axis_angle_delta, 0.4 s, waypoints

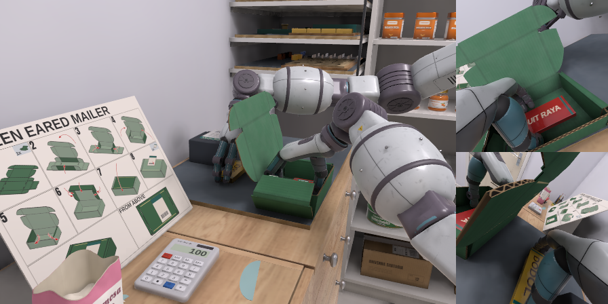R 831 -53 29, 1 2 -100, -1 100 2, 119, tips 22 -24 146, 30 133 152, 6 133 153. L 625 31 39, 8 -13 -99, -100 -4 -8, 63, tips 21 -16 153, 30 -99 155, 6 -99 154. Base. Camera 404 890 422, 41 -86 -31, -90 -43 1

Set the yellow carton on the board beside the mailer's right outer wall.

right position: 0.1 -0.4 0.0; rotation: -0.99 0.12 -0.07 0.6; gripper: 11.9; thumb: -0.1 0.6 0.2; index: -0.1 -1.2 0.4; middle: 0.0 -0.7 0.1
left position: 0.0 0.0 0.0; rotation: -0.06 -0.95 -0.29 0.2; gripper: 6.1; thumb: 0.0 -0.3 0.1; index: 0.0 0.4 0.0; middle: 0.0 0.2 0.1
